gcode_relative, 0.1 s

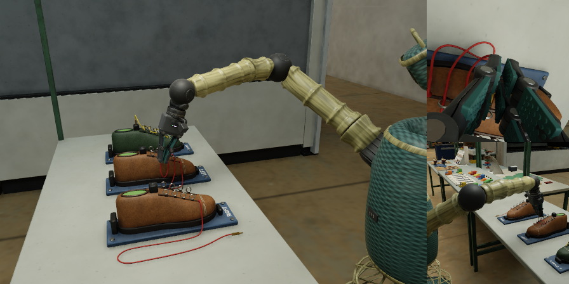R 871 -186 949, 32 14 -94, 92 20 35, 6. Camera 767 969 1426, -6 -94 -35, -100 7 -1

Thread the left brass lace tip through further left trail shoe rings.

G91 G1 X0.1 Y-1.1 Z0.1 A0.0 B0.0 C0.0 S0.2
